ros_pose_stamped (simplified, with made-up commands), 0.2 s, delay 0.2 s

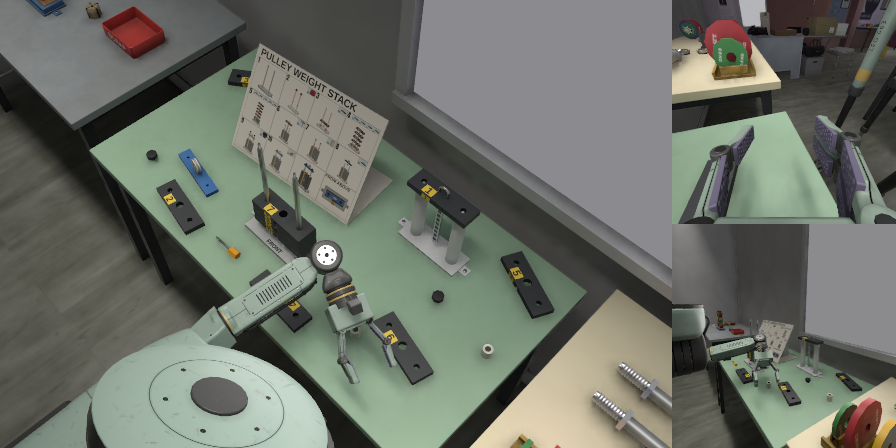R 499 86 122, -30 -87 -40, -95 32 2, 75. Base. Camera 83 -268 1418, 39 42 -82, 73 -69 -1
pose: {position: {x: 0.4993, y: 0.0860, z: 0.1216}, orientation: {x: 0.492, y: -0.677, z: 0.314, w: 0.449}}
gripper: {position: 0.0746}
base: {forward: 0.0000, left: 0.0000, turn_left: 0.000}

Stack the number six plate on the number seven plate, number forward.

pose: {position: {x: 0.6008, y: 0.1140, z: 0.0948}, orientation: {x: 0.514, y: -0.668, z: 0.323, w: 0.431}}
